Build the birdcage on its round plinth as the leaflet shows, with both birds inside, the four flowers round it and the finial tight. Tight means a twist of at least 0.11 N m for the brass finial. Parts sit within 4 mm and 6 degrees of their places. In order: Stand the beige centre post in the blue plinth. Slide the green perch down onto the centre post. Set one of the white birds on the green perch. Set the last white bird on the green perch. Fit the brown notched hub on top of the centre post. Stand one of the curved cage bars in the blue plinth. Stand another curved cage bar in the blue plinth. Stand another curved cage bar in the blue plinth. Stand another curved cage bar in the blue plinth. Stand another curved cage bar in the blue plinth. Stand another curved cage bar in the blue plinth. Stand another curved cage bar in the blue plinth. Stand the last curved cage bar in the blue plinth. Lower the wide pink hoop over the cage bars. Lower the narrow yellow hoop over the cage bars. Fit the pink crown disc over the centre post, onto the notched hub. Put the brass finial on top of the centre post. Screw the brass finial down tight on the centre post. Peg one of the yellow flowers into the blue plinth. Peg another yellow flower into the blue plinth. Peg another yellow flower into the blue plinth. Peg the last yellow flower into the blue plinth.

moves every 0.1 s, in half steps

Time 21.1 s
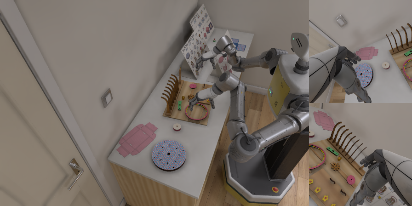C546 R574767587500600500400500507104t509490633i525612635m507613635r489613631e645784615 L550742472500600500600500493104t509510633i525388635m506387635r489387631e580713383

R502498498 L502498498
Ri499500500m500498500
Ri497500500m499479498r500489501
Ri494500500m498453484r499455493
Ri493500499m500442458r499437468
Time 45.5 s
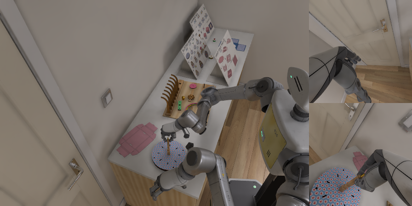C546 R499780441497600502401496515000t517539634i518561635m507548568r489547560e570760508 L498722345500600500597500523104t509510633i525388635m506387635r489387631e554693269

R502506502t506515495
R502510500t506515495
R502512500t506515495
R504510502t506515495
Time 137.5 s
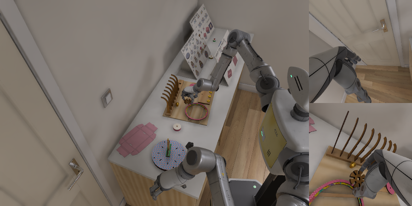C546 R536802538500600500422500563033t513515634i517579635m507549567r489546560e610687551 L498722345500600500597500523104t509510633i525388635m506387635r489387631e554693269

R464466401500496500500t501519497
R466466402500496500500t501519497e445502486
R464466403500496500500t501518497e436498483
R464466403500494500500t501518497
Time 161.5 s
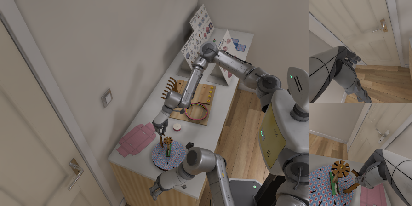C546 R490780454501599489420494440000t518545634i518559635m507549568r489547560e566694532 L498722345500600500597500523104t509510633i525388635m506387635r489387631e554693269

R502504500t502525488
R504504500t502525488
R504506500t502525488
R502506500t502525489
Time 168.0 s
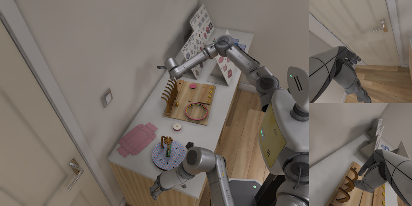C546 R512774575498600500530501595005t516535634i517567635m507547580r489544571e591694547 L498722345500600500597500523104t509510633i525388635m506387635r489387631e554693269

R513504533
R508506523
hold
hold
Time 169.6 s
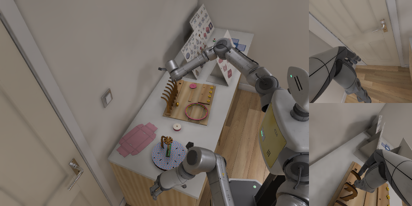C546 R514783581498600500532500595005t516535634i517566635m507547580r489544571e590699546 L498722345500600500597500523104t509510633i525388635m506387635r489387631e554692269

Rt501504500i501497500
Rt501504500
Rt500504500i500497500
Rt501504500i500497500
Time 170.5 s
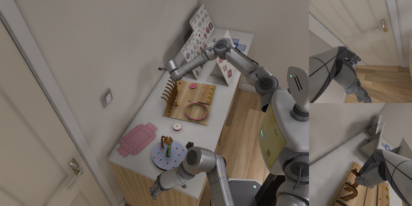C546 R514783581498600501532500595000t517543635i517561636m507547580r489544571e590699546 L498722345500600500597500523104t509510633i525388635m506387635r489387631e554693269

Rt502523489i504477489r500500497
Rt503526487i505475487m500500496r500500497
Rt503526488m500500497r500500497
Rt503525489m500500497r500500497
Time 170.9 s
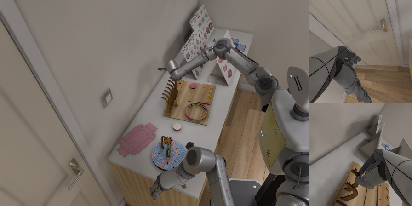C546 R514783581498600501532500595000t518545633i518559635m507547576r489544568e590699546 L498722345500600500597500523104t509510633i525388635m506387635r489387631e554693269

R502492498t503525488i504476488m500500497r500500497
R502486498t503525488m500500497r500500497
R502480498t503526488m500500497r500501497
R502478498t503525488m500500497r500501497
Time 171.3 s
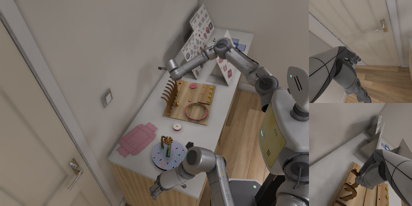C546 R514781581498600501532500595000t518545634i518559634m507547572r489544564e590698547 L498722345500600500597500523104t509510633i525388635m506387635r489387631e554693269

R504478498t503525488m500500497
R504478498t503525488m500500497r500501498
R502484498t503525488m500501498
R502492498t503525488m500501498r500501499
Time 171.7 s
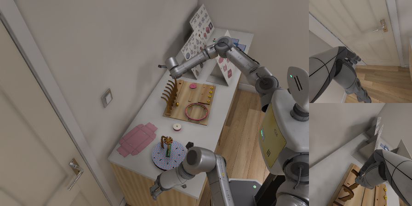C546 R514777581498600501532500595000t518545633i518559634m507547569r489545561e591696547 L498722345500600500597500523104t509510633i525388635m506387635r489387631e554693269

Rt503525488r499501499
Rt503525488
Rt503525488
Rt503525488
Rt503525488
R502496496t503525488
Rt503525488
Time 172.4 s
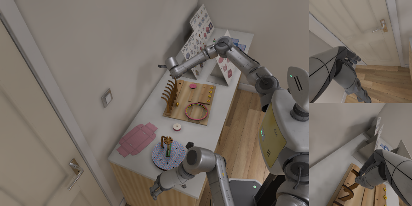C546 R514777581498600500532500595000t518545633i518559634m507548568r488546560e591696547 L498722345500600500597500523104t509510633i525388635m506387635r489387631e554693269

R502496496t503525488
Rt503525488
Rt503525488
R502494498t503525488
R502480498t503525488
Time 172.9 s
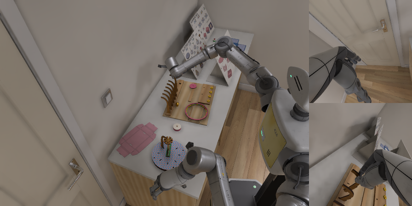C546 R514776580498600500532500595000t518545633i518559634m507548568r488546560e591696547 L498722345500600500597500523104t509510633i525388635m506387635r489387631e554693269

R502462498500498500500t503525488
R504444498500492500500t503525488e508472501
R504430498500484502500t503525488e520464504
R502412498500474502500t503525488e529458506
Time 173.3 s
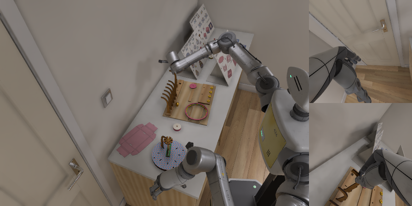C546 R514766580498600500526500597000t518545633i518559634m507548568r488546560e595690548 L498722346500600500597500523104t509510633i525388635m506387635r489387631e554693269

R504398498502470500500t503525488
R503392494502468502500t503525488
R501394486500466502500t503525488
R499404464500466500500t503525488
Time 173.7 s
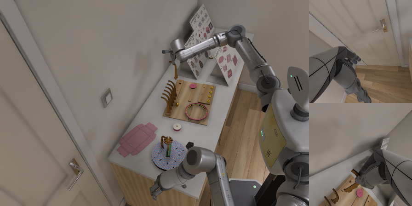C546 R513741578496600501498499600000t518545633i518559634m507548568r488546560e605680549 L498722345500600500597500523104t509510633i525388635m506387635r489387631e554693269

R497424438500466502500t503525488
R495460414500466502500t503525488
R494494398500466502500t503525488
R491520394498466500500t503525488
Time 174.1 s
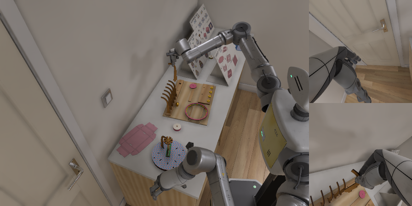C546 R512734559495600501472498596000t518545633i518559634m507548568r488546560e611676549 L498722345500600500597500523104t509510633i525388635m506387635r489387631e554693269

R492534396498466500500t503525488
R492536396498466502500t503525488
R493538396498466502500t503525488e486504499
R493538396498466502500t503525488
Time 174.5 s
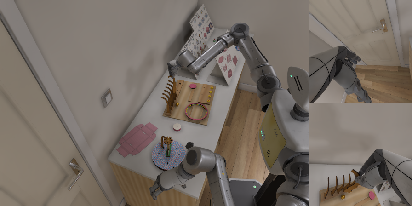C546 R510741540494600500451497587000t518545633i518559634m507548568r488546560e609678549 L498722345500600500597500523104t509510633i525388635m506387635r489387631e554693269

R493536396498466502500t503525488
R493538396496466500500t503525488
R492538396496466500500t503525488
R492536396498464502500t503525488
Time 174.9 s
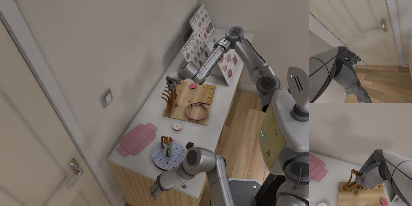C546 R507751514494600497428497569000t518545633i518559634m507548568r488546560e603682549 L498722345500600500597500523104t509510633i525388635m506387635r489387631e554693269

R493536396498464502500t503525488
R494536398498466502500t503525488e451530490
R494536398498466502500t503525488e449530488
R494536398498466500500t503525488e442534481
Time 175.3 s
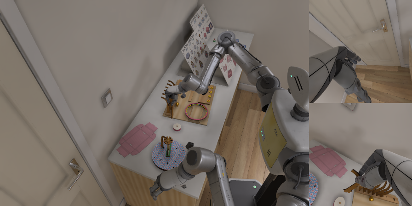C546 R505759491494600495412497547000t518545633i518559634m507548568r488546560e593688547 L498722345500600500597500523104t509510633i525388635m506387635r489387631e554692269

R492538400498466500500t503525488e444540482
R492542402496466502500t503525488e446544478
R492546406496468502500t503525488e446544476
R493544418498470502500t503525488
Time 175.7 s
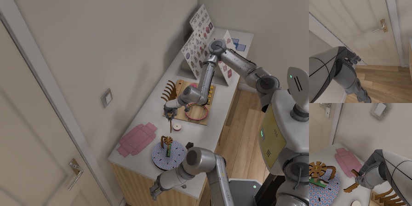C546 R503767473495600493404497527000t518545633i518559634m507548568r488546560e580697542 L498722345500600500597500523104t509510633i525388635m506387635r489387631e554693269

R494540432498474502500t503525488
R495538444498486500500t503525488
R496532454498494500500t503525488
R497526466t503525488
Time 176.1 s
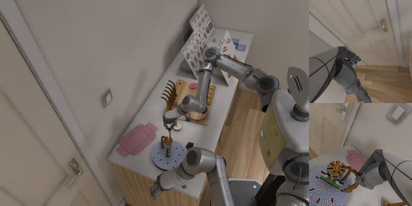C546 R502777458495600492401497514000t518545633i518559634m507548568r488546560e572706537 L498722345500600500597500523104t509510633i525388635m506387635r489387631e554693269

R498518476t503525488
R501508488t503525488
Rt503525488
Rt503525488
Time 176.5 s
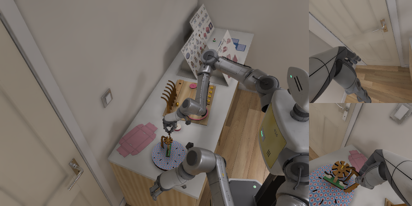C546 R501779456495600491401496514000t518545633i518559634m507548568r488546560e570709535 L498722345500600500597500523104t509510633i525388635m506387635r489387631e554693269

Rt503525488
Rt503525488
Rt503525488
R502500502t503525488
Rt503525488
R502498502t503525488
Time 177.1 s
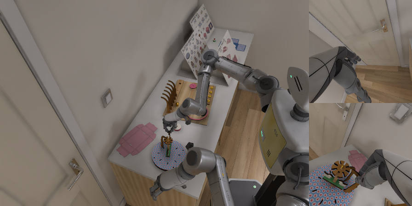C546 R501779457495599491401496514000t518545633i518559634m507548568r488546560e570709535 L498722345500600500597500523104t509510633i525388635m506387635r489387631e554693269

Rt503525488
Rt503525488
Rt503525488
R502500500500500502500t503525488
R502502500t503525488
R504504500500500502500t503525488
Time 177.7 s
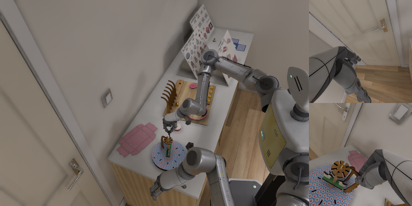C546 R501779457494599491401495514000t518545633i518559634m507548568r488546560e570709535 L498722345500600500597500523104t509510633i525388635m506387635r489387631e554693269

Rt503525488
R502502500t503525488
R502504500t503525488
R502506500t503525488
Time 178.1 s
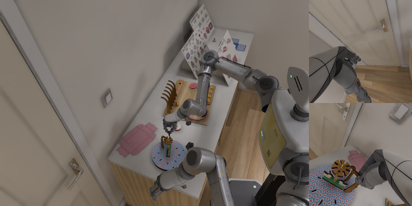C546 R501780456494599491401495514000t518545633i518559634m507548568r488546560e570710535 L498722345500600500597500523104t509510633i525388635m506387635r489387631e554693269

R502506500t503525488
R502504500t503525488
R502504500t503525488
R502504498t503525488
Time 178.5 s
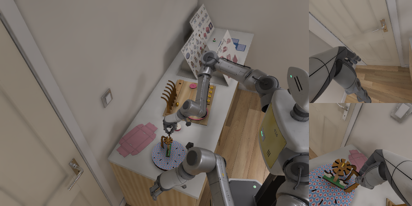C546 R501782456494599491401495514000t518545633i518559634m507548568r488546560e570712535 L498722345500600500597500523104t509510633i525388635m506387635r489387631e554693269

R502500496502500500500t503525488
R502498494504500500500t503525488
R501498492506500500500t503525489e481496486
R501498492t503525489
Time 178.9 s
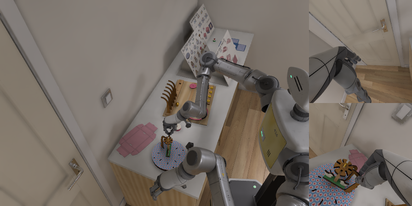C546 R501782455494600494401495514000t518545634i518559634m507548568r488546560e568711533 L498722345500600500597500523104t509510633i525388635m506387635r489387631e554693269

R502498496502500500500t503525488
Rt503525488
Rt503525488
Rt503525488
R502500498502500500500t503525488
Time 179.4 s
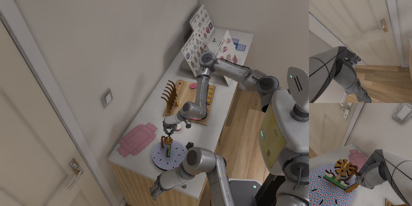C546 R501782455494600495401495514000t518545633i518559634m507548568r488546560e567711532 L498722345500600500597500523104t509510633i525388635m506387635r489387631e554693269

R502504494506500500500t503525488
R501508490506500500500t503525488
R499508490506500500500t503525488
R502504494t503525488
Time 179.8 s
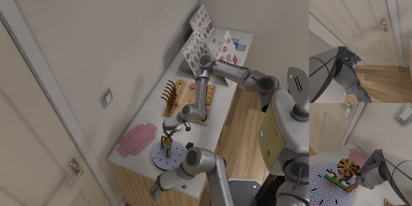C546 R501784453495600499401495514000t518545633i518559634m507548568r488546560e564713530 L498722345500600500597500523104t509510633i525388635m506387635r489387631e554693269

R504500496502500500500t503525489
Rt503525489
Rt503525488
Rt503525488
Rt502513495i502487495
Rt500499500i500499500
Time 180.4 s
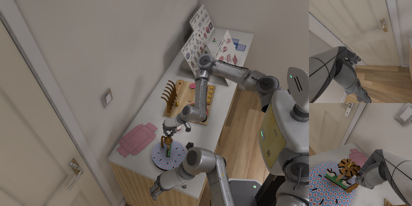C546 R501784453495600500401495514000t518545634i518559635m507548568r488546560e564713529 L498722345500600500597500523104t509510633i525388635m506387635r489387631e554693269

Ri500501500
hold
Rt500500499i500501500
Rt500499500
Rt499496500i499504500
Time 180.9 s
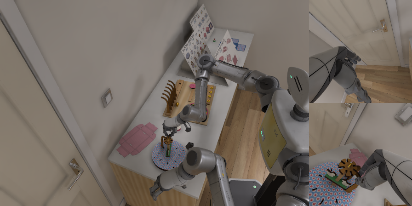C546 R501784453495600500401495514000t517542634i518561635m507548568r488546560e564713529 L498722345500600500597500523104t509510633i525388635m506387635r489387631e554693269

Ri499504499
Rt499496500m500500502r500499502
Rt500496500i500502500r500499505
R502496502i500501501m500499507r501497507
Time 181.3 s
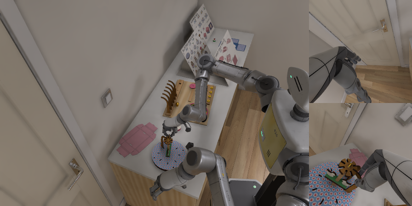C546 R501784453495600500401495514003t516538634i517565634m507548569r488545562e564713529 L498722345500600500597500523104t509510633i525388635m506387635r489387631e554693269

R502490502m500499505r501498507
R502482500t500499501m499499508r501499506
R502474500r500500504
R502462500t500499500m500500505
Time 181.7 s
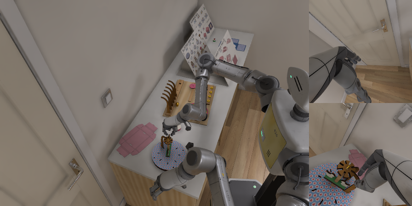C546 R501780453495600500401495514005t516535635i517566635m507547578r490543570e564711530 L498722345500600500597500523104t509510633i525388635m506387635r489387631e554693269

R502446500e496462500
R502434500e496454500
R502432500e498456502
R502440500e498460504
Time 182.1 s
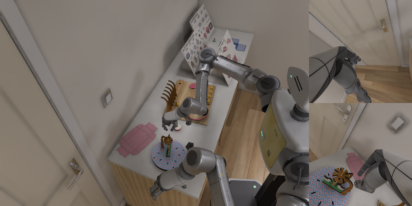C546 R501768453495600500401495514005t516535634i517566635m507547580r489543571e564702531 L498723345500600500597500523104t509510633i525388635m506387635r489387631e554693269

R502448500
R502458500
R502470502
R502480500
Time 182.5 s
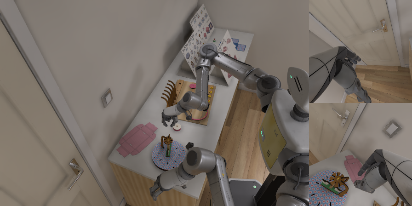C546 R501759453495600500401495514005t516535634i517566635m507547580r489543571e565696531 L498722345500600500597500523104t509510633i525388635m506387635r489387631e554693269

R502490500
hold
hold
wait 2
R498500506502500500500
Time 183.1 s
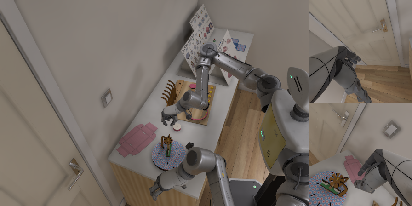C546 R501757453495600500401495514005t516535634i517566635m507547580r489543571e565695531 L498722345500600500597500523104t509510633i525388635m506387635r489387631e554693269

R493500515506498498500
R486502523510496495500e500510502
R481504536511496493500e502514502
R478504546515494491500e504516506
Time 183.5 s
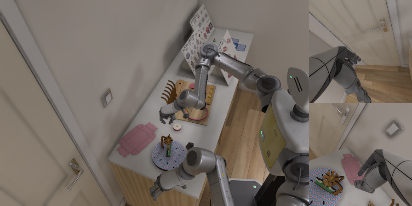C546 R498758458499600506401498511005t516535634i517566635m507547580r489543571e566696532 L498722345500600500597500523104t509510633i525388635m506387635r489387631e554692269

R475504556517492489500e505516508
R473506566519490486500e507520507
R472504577519488484500e507518507
R475510584518486478500e511524507
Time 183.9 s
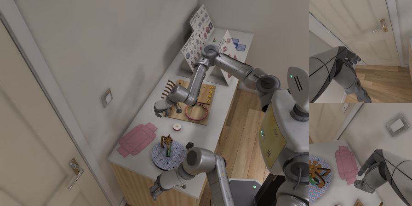C546 R492760473509598520400508503005t516535634i517566635m507547580r489543571e568700534 L498723345500600500597500523104t509510633i525388635m506387635r489387631e554693269

R477506592518482476500e511524507
R484506600516480475500e511522507
R491508605512478473500e517522511
R497508609506474471500e517524511
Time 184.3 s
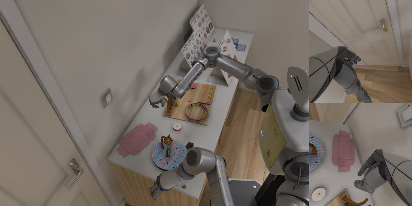C546 R488762496524591533405528491005t516535634i517566635m507547580r489543571e571704536 L498722345500600500597500523104t509510633i525388635m506387635r489387631e554692269

R503508612502470472500e515526509
R511510611496468472500e517526509
R517512611490466477500e521526510
R523514608486464481500e517528509
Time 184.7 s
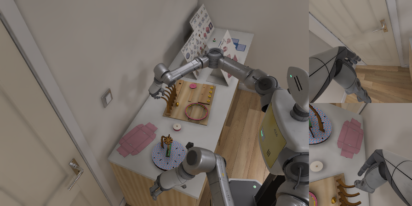C546 R490764521534587537418546467005t516535634i517566635m507547580r489543571e577710539 L498722345500600500597500523104t509510633i525388635m506387635r489387631e554692269

R529514604483462485500e519524508
R532514598479460490500e517520507
R536514591478462496500e519520507
R537516585476462502500e519518507
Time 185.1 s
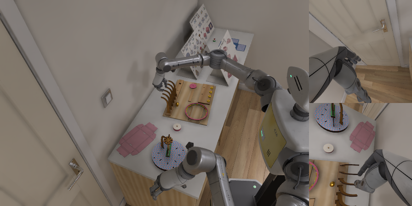C546 R497768543531590532435544438005t516535634i517566635m507547580r489543571e583714542 L498722345500600500597500523104t509510633i525388635m506387635r489387631e554692269

R537516579477464508500e518520505
R536514571477466514500e518518505
R535514563477470518500e516512505
R535512555480474522500e515510507
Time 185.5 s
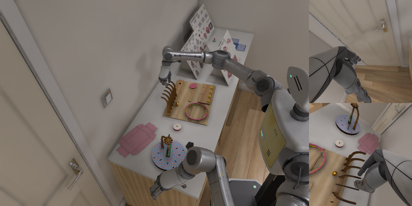C546 R504772559514597520451525416005t516535634i517566635m507547580r489543571e588717544 L498722346500600500597500523104t509510633i525388635m506387635r489387631e554693269

R532510548484476521500e514512503
R528508542488478521500
R523506534490482521500
R520504526492488521500
